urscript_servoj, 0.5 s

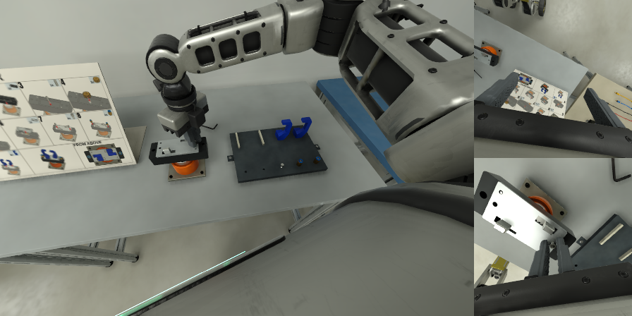R joints 99 19 -103 96 97 -79 -142, 430 -35 124, 0 0 -100, 60 -80 0, 14. L joints 2 142 16 78 141 -111 5, 325 393 495, 0 0 -100, 0 100 0, 110. Torso joints 454. Base. Head -23 54. Camera 107 -28 457, 54 -23 -81, -39 -92 0
servoj([1.7213, 0.3369, -1.8064, 1.6677, 1.6933, -1.3756, -2.4820]) # right
rq_move(224) # right
servoj([0.0347, 2.4725, 0.2739, 1.3621, 2.4617, -1.9372, 0.0844]) # left
rq_move(0) # left
set_torso([0.454])
set_base([0.000, 0.000, 0.0000])
set_head([-0.4008, 0.9501])

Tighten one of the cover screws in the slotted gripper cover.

servoj([1.7037, 0.3434, -1.7869, 1.6705, 1.6773, -1.3908, -2.9166]) # right
servoj([0.0353, 2.4718, 0.2734, 1.3658, 2.4613, -1.9351, 0.0858]) # left
set_torso([0.455])
set_head([-0.3981, 0.9476])
